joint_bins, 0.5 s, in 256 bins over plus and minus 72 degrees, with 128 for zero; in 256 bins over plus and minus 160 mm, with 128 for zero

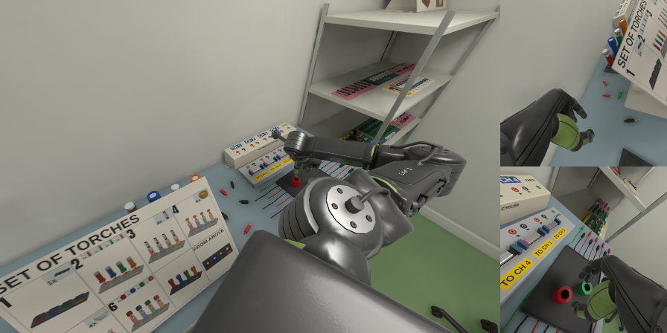R joints 106 125 -121 119 -141 92 -69, 149 -621 92, 0 1 -100, -34 -94 -1, 44, tips 14 17 124, 24 77 125, 6 77 126, -10 40 66, -22 39 60. L joints 98 48 -98 83 114 -56 -31, 556 194 232, 0 0 -100, -50 87 0, 13, tips 15 -27 124, 15 -66 125, 7 -44 74, -10 -40 66, -21 -39 60. Torso joints 466. Base. Head -59 44. Camera 63 -72 618, 37 -62 -70, -86 -51 0

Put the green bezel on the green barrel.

116 138 126 120 124 105 122 118 128 128 128 128 128 128 128 128 128 128 128 128 128 128 128 128 128 128 128 128 128 128 33 128 128 128 128 128 128 128 128 128 128 128 128 128 128 128 128 128 128 128 128 128
